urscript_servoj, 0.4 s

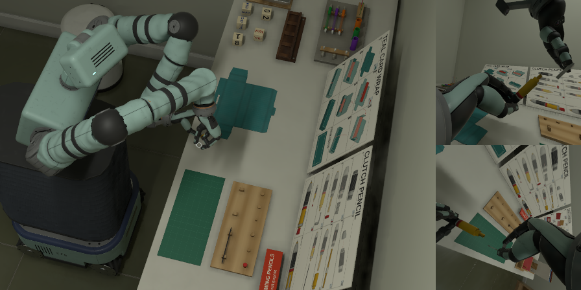R joints 159 39 -119 83 -97 113 -150, 536 -82 201, -42 -29 -86, 88 -35 -31, 5, tips 13 27 105, 13 50 106, 5 38 53. L joints 141 30 -119 134 83 -144 -107, 529 5 120, 80 -47 -38, -60 -63 -49, 10, tips 12 -28 104, 17 -50 105, 3 -51 104. Torso joints 92. Base. Camera 792 -1050 1777, -11 52 -84, 97 24 2
servoj([2.7668, 0.6745, -2.0736, 1.4563, -1.6995, 1.9713, -2.6143]) # right
rq_move(241) # right
set_thumb([0.013, 0.027, 0.105]) # right
set_index([0.013, 0.050, 0.106]) # right
set_middle([0.005, 0.038, 0.053]) # right
servoj([2.4558, 0.5225, -2.0837, 2.3373, 1.4437, -2.5082, -1.8604]) # left
rq_move(224) # left
set_thumb([0.012, -0.028, 0.104]) # left
set_index([0.017, -0.050, 0.105]) # left
set_middle([0.003, -0.051, 0.104]) # left
set_torso([0.092])
set_base([0.000, 0.000, 0.0000])

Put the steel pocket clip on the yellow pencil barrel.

servoj([2.7356, 0.6097, -2.0257, 1.3869, -1.7312, 2.0295, -2.6269]) # right
rq_move(253) # right
set_thumb([0.015, 0.035, 0.103]) # right
set_index([0.014, 0.041, 0.103]) # right
servoj([2.4569, 0.5239, -2.0835, 2.3393, 1.4431, -2.5082, -1.8604]) # left
rq_move(255) # left
set_thumb([0.015, -0.050, 0.095]) # left
set_index([0.017, -0.035, 0.099]) # left
set_middle([0.004, -0.043, 0.101]) # left
